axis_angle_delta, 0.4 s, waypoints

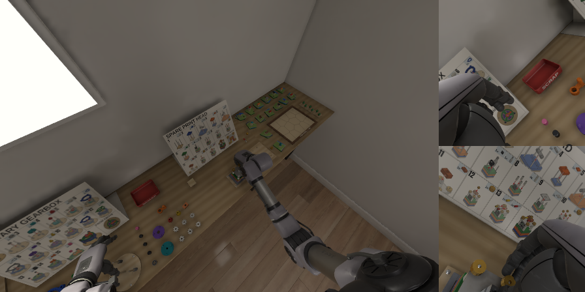R 501 -308 105, 0 0 -100, 100 9 0, 12, tips 15 34 125, 22 61 126, 5 61 125, -12 43 56, -28 40 51. L 369 320 220, 0 0 -100, -100 0 0, 96, tips 15 12 123, 26 -105 124, 5 -106 125, -16 -106 122, -40 -102 103. Base. Head -28 58. Camera 221 -32 910, 47 -25 -85, -47 -88 0

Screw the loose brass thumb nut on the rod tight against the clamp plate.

right position: 0.0 -0.2 0.2; rotation: 0.00 0.00 1.00 51.4; gripper: 2.0; thumb: 0.0 -0.5 0.0; index: 0.0 0.5 0.0; middle: 0.0 0.6 0.0; ring: 0.0 -0.1 0.1; little: 0.0 -0.1 0.1
left position: 0.0 -0.1 0.0
base: 0.0 0.0 0.0
